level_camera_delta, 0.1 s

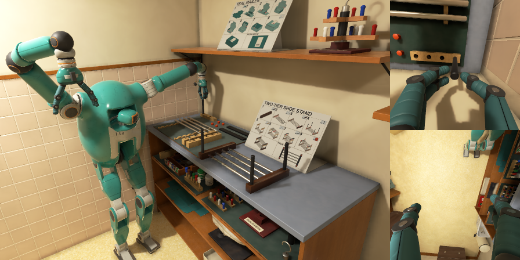R -467 233 916, 0 100 -1, 73 0 68, 126, tips 0 -75 146, 12 74 147, -12 74 147. L 44 471 1983, 0 100 -1, -54 1 84, 20, tips 0 19 146, 12 -18 147, -12 -19 147. Base. Camera 1485, -1 36 93, 100 4 0

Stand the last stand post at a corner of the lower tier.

R500500500 L500509500500500500491t500495500i500506500m500505500 B500500500
